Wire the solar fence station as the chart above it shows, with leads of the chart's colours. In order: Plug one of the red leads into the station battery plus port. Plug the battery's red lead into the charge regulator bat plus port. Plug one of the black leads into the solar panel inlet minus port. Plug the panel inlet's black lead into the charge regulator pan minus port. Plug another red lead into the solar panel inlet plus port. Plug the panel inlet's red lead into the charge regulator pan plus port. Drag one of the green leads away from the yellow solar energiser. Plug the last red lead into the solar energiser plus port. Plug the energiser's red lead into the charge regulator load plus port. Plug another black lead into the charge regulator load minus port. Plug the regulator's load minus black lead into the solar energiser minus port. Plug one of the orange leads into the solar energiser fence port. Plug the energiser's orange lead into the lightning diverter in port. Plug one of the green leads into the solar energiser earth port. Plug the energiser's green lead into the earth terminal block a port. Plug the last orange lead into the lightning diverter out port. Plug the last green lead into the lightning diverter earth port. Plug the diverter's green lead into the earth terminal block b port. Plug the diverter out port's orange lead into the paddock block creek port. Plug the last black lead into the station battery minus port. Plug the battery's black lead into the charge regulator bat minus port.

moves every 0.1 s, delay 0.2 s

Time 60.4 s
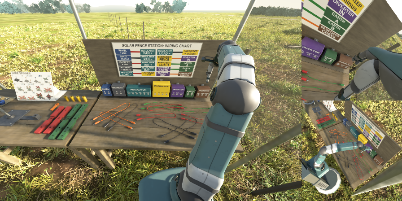C542 R604588407500600500543500590096t515488623i521606624m504606625e557545300 E491542

hold
Rm500498500
Ri498500500m500481499
Ri496500500m500456485
Ri495500500m501445462
Rm502460457
Ri498500500m502483470
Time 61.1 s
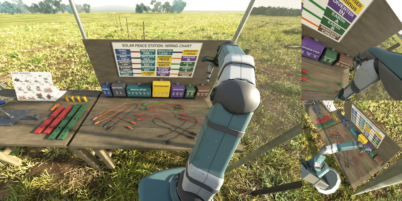C542 R604588407500600500543500590086t515488623i518605624m504571617e557545300 E491542

hold
Rm500499494
Rm500500495
R500498500
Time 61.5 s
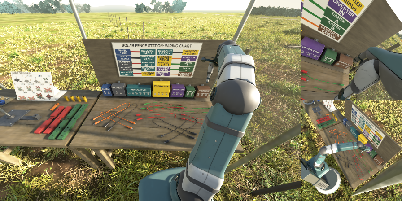C542 R604588407500600500543500590072t515488623i516605624m506544579e557545300 E491542

R500494500e500494500
R500489500e500488500
R500483500e500482500
R500479500e500480500
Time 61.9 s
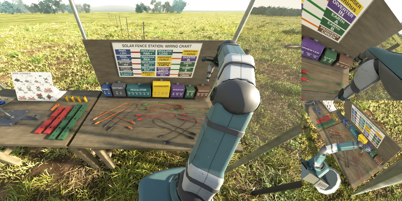C542 R604587407500600500543500590072t515488623i516605624m506544574e557546300 E491542

R500474500e500479500
R500474500e500479500
R500477500e500479500
R500480500e500479500
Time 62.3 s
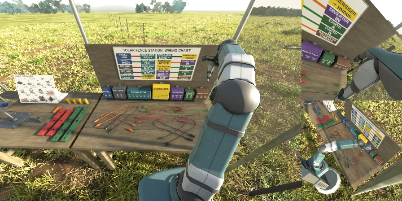C542 R604586407500600501543500590072t515488623i516605624m506544574e557546300 E491542

R500479500e500479500
R500478500e500479500
R500479500e500479500
R500479500e500479500
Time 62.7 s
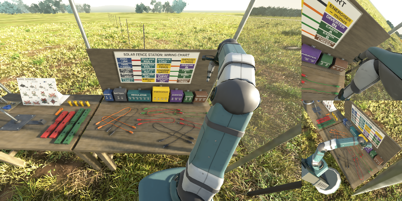C542 R604586407500600500543500590072t515488623i516605624m506544574e557546300 E491542

R500480500e500479500
R500480500e500479500
R500479500e500479500
R500479500e500479500
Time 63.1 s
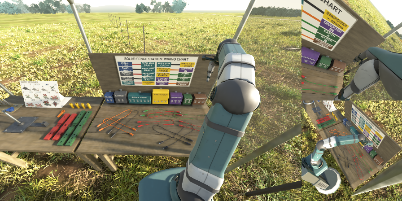C542 R604586407500600500543500590072t515488623i516605624m506544574e558546300 E491542

R500479500e500479500
R500479500e500478500
R500478500e500478500
R500479500e500478499
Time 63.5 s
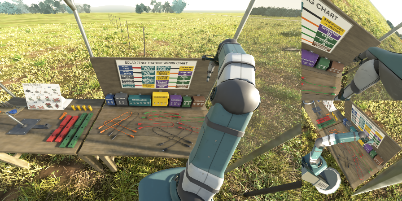C542 R604586407500600500543500590072t515488623i516605624m506544574e558546300 E491542

R500480500e500478499
R500482500e500478499
R500487500e500481499
R500493500e500489499
